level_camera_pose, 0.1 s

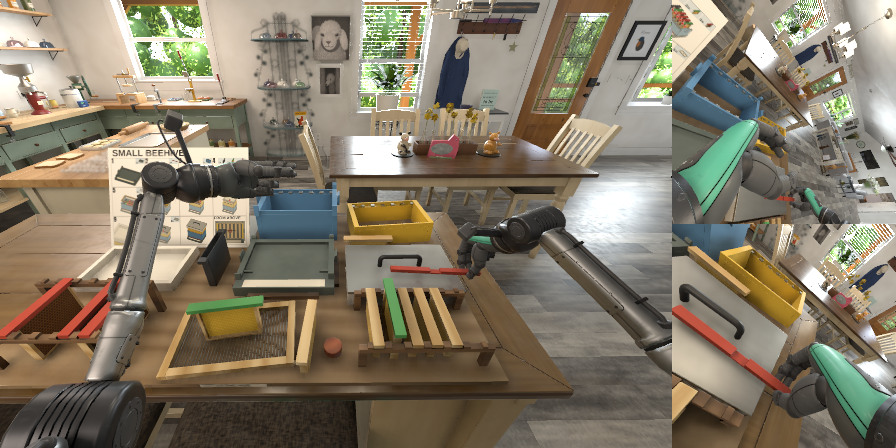R 316 434 482, 0 100 0, -2 0 100, 9, tips 15 33 124, 24 58 125, 6 57 126, -10 40 59, -21 40 53. L -97 197 515, 100 0 1, 1 -31 -95, 29, tips 15 -25 124, 24 -69 125, 6 -69 125, -10 -40 66, -21 -39 60. Base. Head 0 30. Camera 1421, 0 53 85, 100 0 0
R579608371500600500498500600009t500500500i500500500m500500500r500500500l500500500 L476549379600500501501469405029t500500500i500500500m500500500r500500500l500500500 B500500500 E500500

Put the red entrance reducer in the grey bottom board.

R579606371500600500498500600000t501514496i499494498m500493497r500501498l500501499 Ll501500500
